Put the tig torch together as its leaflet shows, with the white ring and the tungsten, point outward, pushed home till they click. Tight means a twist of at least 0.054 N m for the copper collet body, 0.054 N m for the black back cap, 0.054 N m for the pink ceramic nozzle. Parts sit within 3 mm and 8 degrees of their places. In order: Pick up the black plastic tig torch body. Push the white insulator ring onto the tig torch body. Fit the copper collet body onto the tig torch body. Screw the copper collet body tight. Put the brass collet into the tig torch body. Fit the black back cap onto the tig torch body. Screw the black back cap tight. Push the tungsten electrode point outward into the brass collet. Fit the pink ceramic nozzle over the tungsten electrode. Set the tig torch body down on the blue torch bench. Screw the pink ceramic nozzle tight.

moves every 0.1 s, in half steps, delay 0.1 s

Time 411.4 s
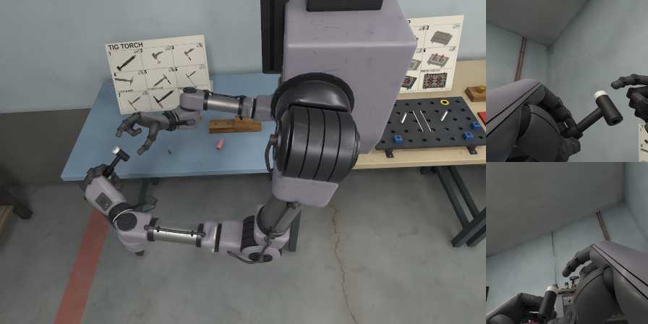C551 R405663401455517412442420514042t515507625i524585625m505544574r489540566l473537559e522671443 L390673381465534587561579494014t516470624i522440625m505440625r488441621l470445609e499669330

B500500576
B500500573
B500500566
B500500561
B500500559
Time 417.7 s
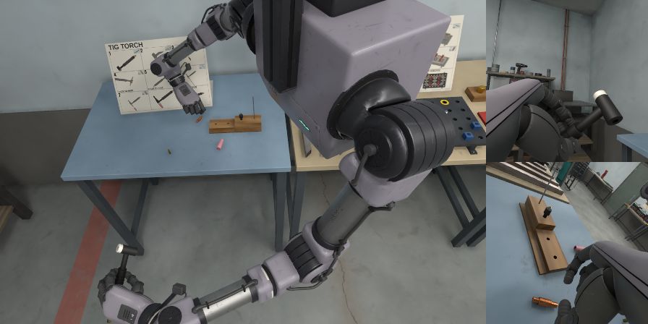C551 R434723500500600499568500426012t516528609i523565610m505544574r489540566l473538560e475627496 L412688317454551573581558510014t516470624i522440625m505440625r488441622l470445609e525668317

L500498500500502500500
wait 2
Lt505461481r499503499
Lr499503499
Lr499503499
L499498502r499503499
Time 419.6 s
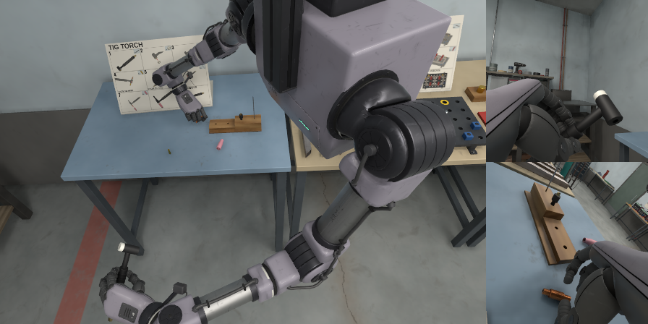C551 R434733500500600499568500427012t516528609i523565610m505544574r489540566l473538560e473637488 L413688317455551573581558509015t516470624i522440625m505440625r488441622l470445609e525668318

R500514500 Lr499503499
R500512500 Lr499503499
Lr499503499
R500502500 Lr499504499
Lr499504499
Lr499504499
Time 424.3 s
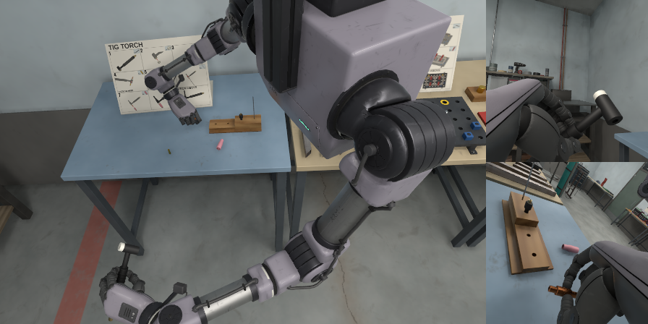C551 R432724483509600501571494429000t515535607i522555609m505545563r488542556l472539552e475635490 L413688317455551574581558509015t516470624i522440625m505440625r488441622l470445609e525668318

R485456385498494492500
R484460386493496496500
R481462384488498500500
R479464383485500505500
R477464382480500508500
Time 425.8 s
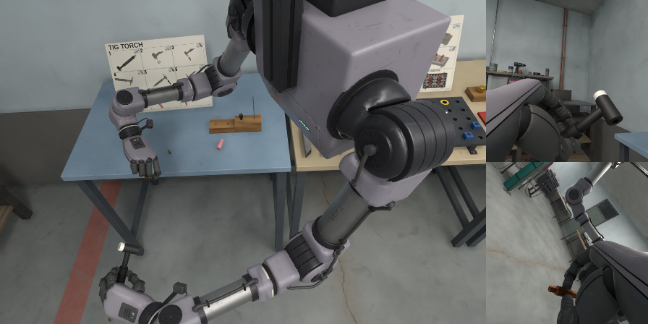C551 R414690387493585447569466436000t515535607i522555609m505545563r488543555l472540551e470656463 L412688317455551573581558509015t516470624i522440625m505440625r488441621l470445609e525668318

R480462389467522502500
R478462387466526501500 Lr499504499
R478462387465528499500 Lr499504499
R476462391467530495500
R475460393467530492500
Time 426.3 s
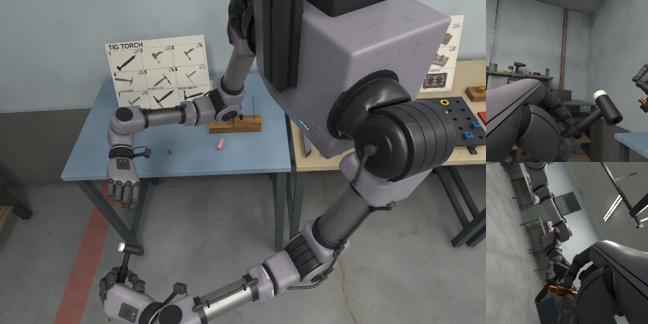C551 R408678355478565427554446436000t515535607i522555609m505545563r488543555l472540551e473665443 L413688317455551573581558509015t516470624i522440625m505440625r488441622l470445609e525668318

R478458399468530493500
R482458411471528493500t503506498
R491466427476524493500
R502482446483518493500
R514500468489512495500
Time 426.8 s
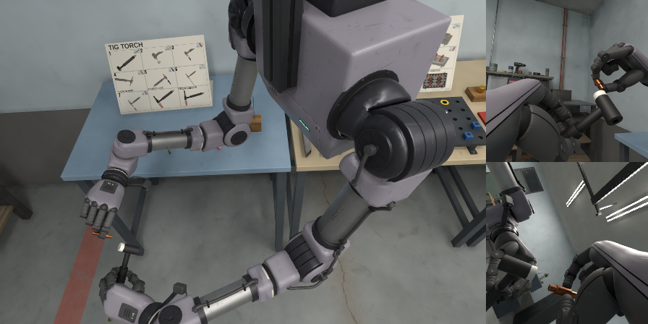C551 R402667330464547420535427442000t516535608i522555609m505545563r488543555l472540551e480669420 L412688317455551573581558509015t516470624i522440625m505440625r488441622l470445609e525668318

R522514488494506498500 Lr499504498
R518516498 Lr499504498
Lr499504499
Lr499503499
hold
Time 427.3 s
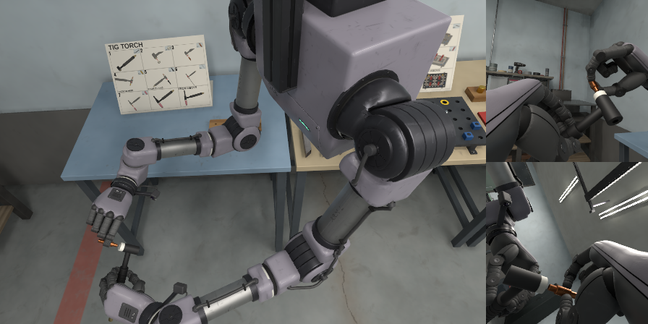C551 R406669327461544419531424443000t516534608i522555609m505545563r488543555l472540551e487670415 L413688317455551573581558509015t516470624i522440625m505440625r488441622l470445609e525668318

Lr499504499
Lr499504499 B500500497
B500500489
Lt504461481r499504498 B500500478
Lr499504498 B500500467
B500500458
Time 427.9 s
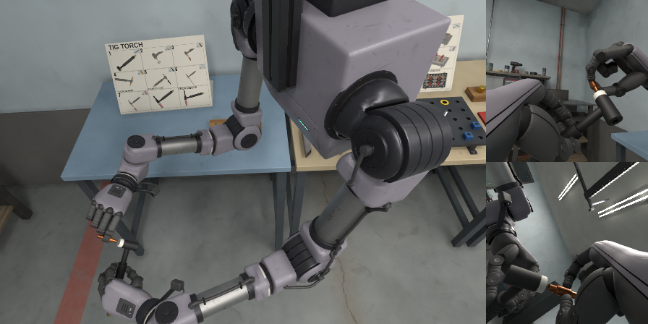C551 R404669332458544421529424442000t516534608i522555609m505545563r488543555l472540551e488670417 L410688321458551575581558506015t516470624i522440625m505440625r488441622l470445609e523668318

Lt505461481r499504499 B500500449
Lr499504499 B500500440
Lr499504499 B500500433
B500500428
B500500426
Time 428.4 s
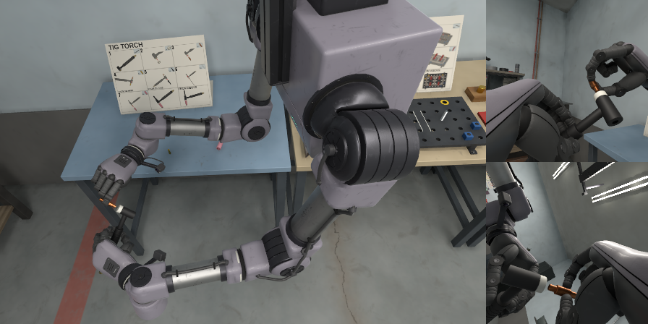C551 R397669360443544431517424437000t516534608i522555609m505545563r488543555l472540551e496670426 L401688348474551582581558490015t515469624i522440625m505440625r488441622l470445609e510668322

B500500424
Lr499504498 B500500422
Lr499504498 B500500423
Lr499504499 B500500425
Lr499503499 B500500430
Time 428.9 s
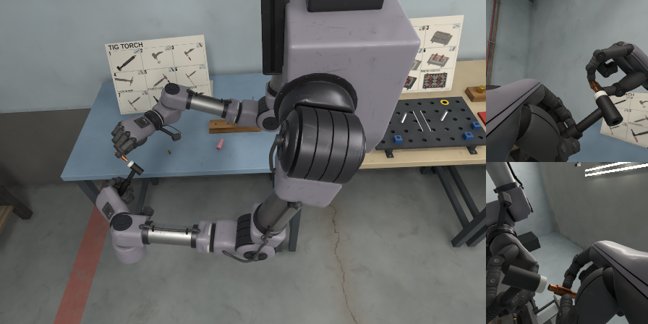C551 R397669400425544450498424435000t516534608i522555609m505545563r488543555l472540551e511670435 L398688388499551586574558467015t515469624i522440625m505440625r488441621l470445609e495668331

Lr499503499 B500500435
Lr499504499 B499500443
Lr499504499 B499500451
Lr499504499 B500500460
R500500500 Lr499504498 B501500470
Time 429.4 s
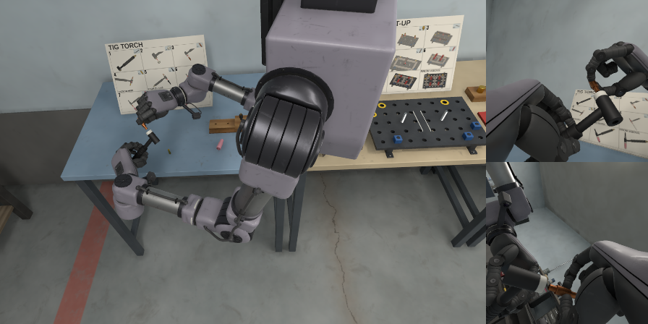C551 R406669432416544469483424438000t516534608i522555609m505545563r488543555l472540551e525670439 L404688420519551584564558450015t515469624i522440625m505440625r488441622l470445609e484668342

Lr499504498 B500500481
Lr499504499 B500500491
Lr499503499
Lr499504499
hold
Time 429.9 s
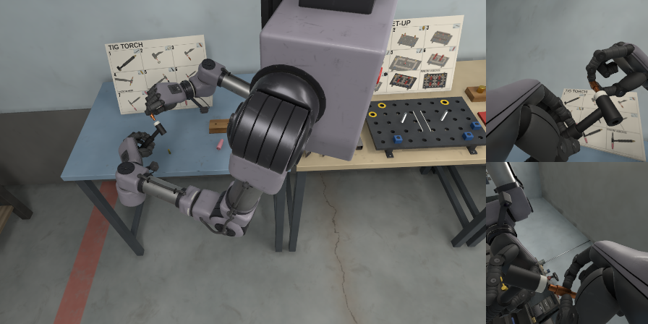C551 R410669440414544475479424439000t516534608i522555609m505545563r488543555l472540551e529670439 L407688429525551582561558446015t515469624i522440625m505440625r488441622l470445609e482668345

hold
R501502498497502501500
R502506497496504499500
R506506494494506501500
R505506496493506500500
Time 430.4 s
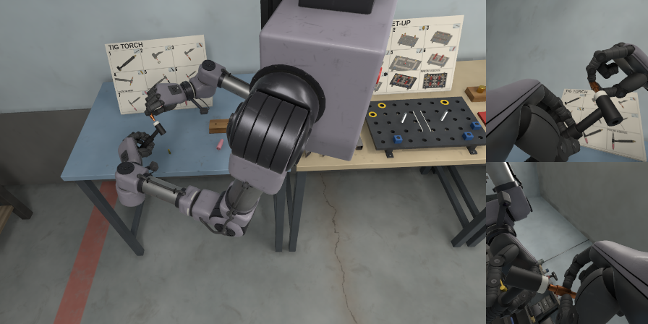C551 R410669440413544476478423441000t516534608i522555609m505545563r488543555l472540551e530670438 L407688429525551582561558446015t515469624i522440625m505440625r488441622l470445609e482668345

R504506498
R501502498496502499500
hold
R501502498497502501500
R501504498
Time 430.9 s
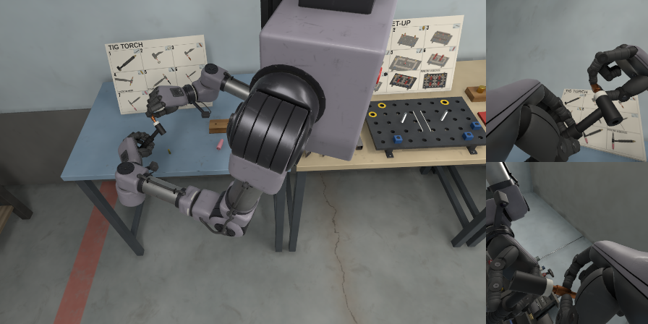C551 R411670439413543476476420445000t516534608i522555609m505545563r488543555l472540551e532670436 L407688429525551582561558446015t515469624i522440625m505440625r488441622l470445609e482668345

R504504498
R503502499
R502502504
R502502504
hold
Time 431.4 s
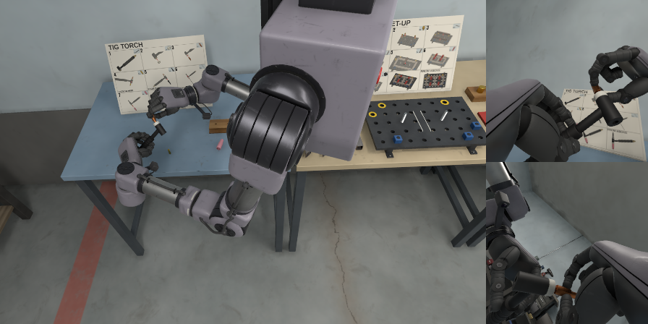C551 R411671439412542477476420446000t516534608i522555609m505545563r488543555l472540551e533671436 L407688429525551582561558446015t515469624i522440625m505440625r488441622l470445609e482668345

R499502502t500507497
R497502501
R498500499504498501500
R502498497510494499500 Lt506461480m500512494r499504499
R501498496513492502500 Lr499504499
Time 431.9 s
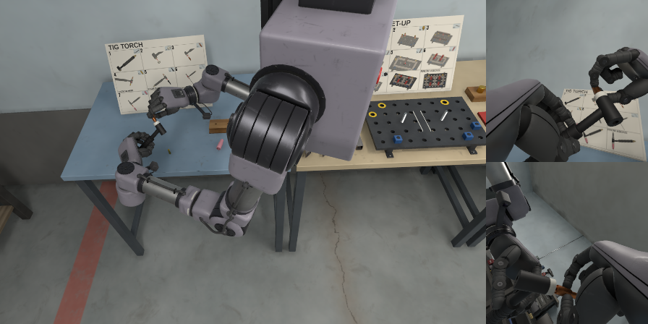C551 R411671439412542477476420445000t515535608i522555609m505545563r488543555l472540551e533671437 L407688429525551582561558446015t515469624i522440625m505440625r488441622l470445609e482668345

R498498496513492502500 Lr499504499
R498498496509492501500 Lt506461481r499504498
R499498497504494501500 Lr499504498
R501500498503498499500 Lr499504499
R499500497 Lr499503499
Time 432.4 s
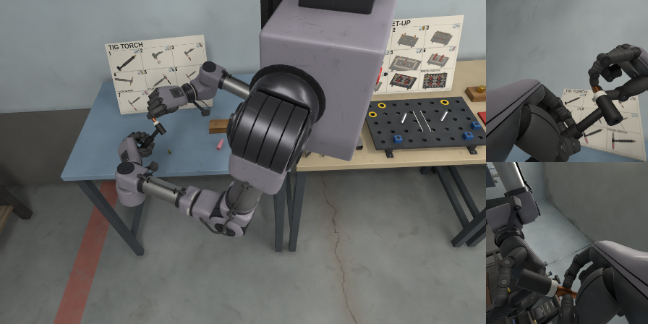C551 R411671438414544475481426436000t515535607i522555609m505545563r488543555l472540551e530670438 L407688429525551582561558446014t516470624i522440625m505441625r488441621l470445609e482668345

Lr499503499
R500500500
hold
hold
Rt503506498
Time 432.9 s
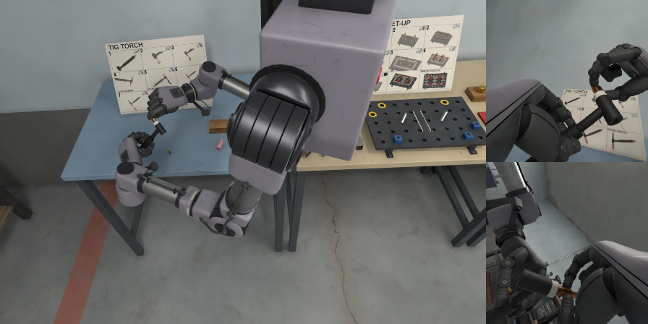C551 R411671438414544475481426435000t515535607i522555609m505545563r488543555l472540551e530670437 L407688429525551582561558446014t516470624i522440625m505441625r488441621l470445609e482668345

R501502498
R502504497
hold
R503502499
R503502499
